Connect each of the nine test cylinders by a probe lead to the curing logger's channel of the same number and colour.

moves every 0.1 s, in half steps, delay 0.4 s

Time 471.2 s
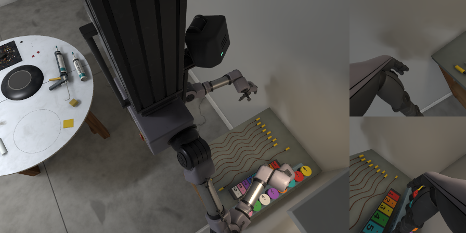C567 R636789287500600500586500550096t515488623i526605624m505606625r484606622l460602603e552736223 L622812413500600500414500450096t515512623i526395624m505394625r484394622l460398603e519758390

hold
E506499
E521496
E545493
E572488
E599484
E624479
E645476
E662473
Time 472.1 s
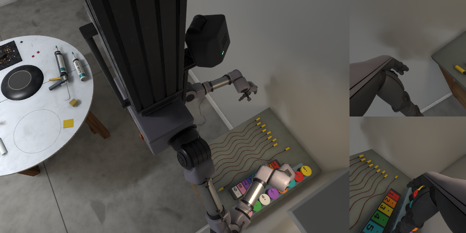C567 R636789287500600500586500550096t515488623i526605624m505606625r484606622l460602603e552736223 L622812413500600500414500450096t515512623i526395624m505394625r484394622l460398603e519758390

E673471
E680470
E680470
E675471
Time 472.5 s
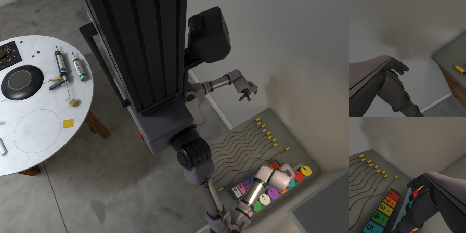C567 R636789287500600500586500550096t515488623i526605624m505606625r484606622l460602603e552736223 L622812413500600500414500450096t515512623i526395624m505394625r484394622l460398603e519758390

E665473
E652475
E632478
E609482
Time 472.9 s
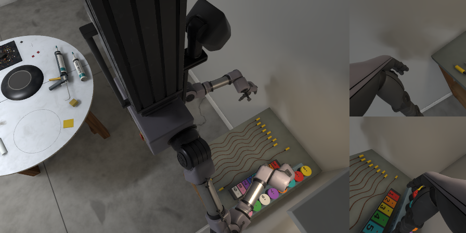C567 R636789287500600500586500550096t515488623i526605624m505606625r484606622l460602603e552736223 L622812413500600500414500450096t515512623i526395624m505394625r484394622l460398603e519758390

E583486
E555491
hold
hold
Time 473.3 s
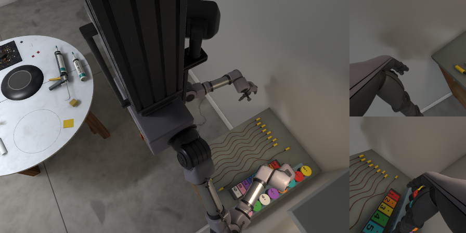C567 R636789287500600500586500550096t515488623i526605624m505606625r484606622l460602603e552736223 L622812413500600500414500450096t515512623i526395624m505394625r484394622l460398603e519758390

hold
hold
hold
hold
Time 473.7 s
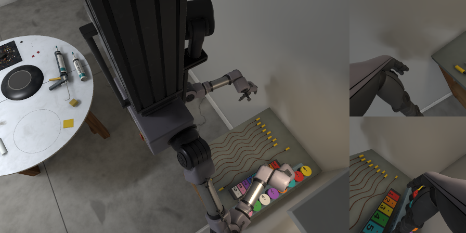C567 R636789287500600500586500550096t515488623i526605624m505606625r484606622l460602603e552736223 L622812413500600500414500450096t515512623i526395624m505394625r484394622l460398603e519758390

hold
B500500501
B501501506
B501502512
B502503518
B503503525
B503504531
